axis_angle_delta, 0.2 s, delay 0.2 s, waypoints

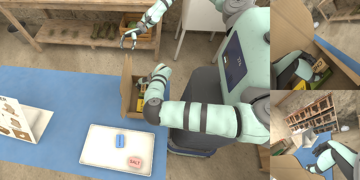R 512 -155 1065, 5 91 -41, 100 -7 -3, 35, tips 12 15 105, 18 63 105, 3 63 106. L 421 -62 841, 0 0 -100, -100 -3 0, 26, tips 13 -20 104, 18 -59 105, 3 -59 105. Base. Camera 357 384 1616, 13 -47 -87, -99 -14 -7

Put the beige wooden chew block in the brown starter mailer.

right position: 0.0 0.1 0.0; rotation: -0.70 -0.58 -0.43 0.2; gripper: 3.6; thumb: 0.0 0.1 -0.1; index: 0.0 0.1 0.0; middle: 0.0 0.1 0.0
left position: 0.1 0.2 0.0; gripper: 1.1; thumb: 0.1 -0.9 -0.2; index: 0.0 0.6 -0.1; middle: 0.0 0.3 -0.2
base: 0.0 0.0 0.0
